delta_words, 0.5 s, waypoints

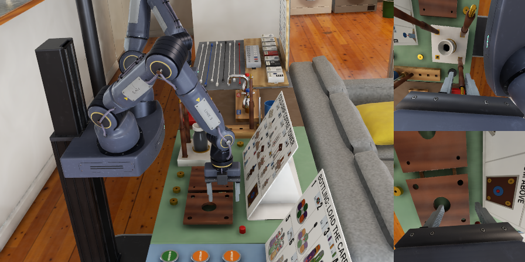R 25 873 1201, 0 100 0, 100 0 -8, 75. L -95 705 1637, 0 100 0, -100 0 10, 27. Base. Camera 933, -3 46 89, 100 7 0

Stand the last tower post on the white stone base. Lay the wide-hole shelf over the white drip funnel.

R right 0 L right 8 up 74 away 2 tipaway 0 open 7 B500501500
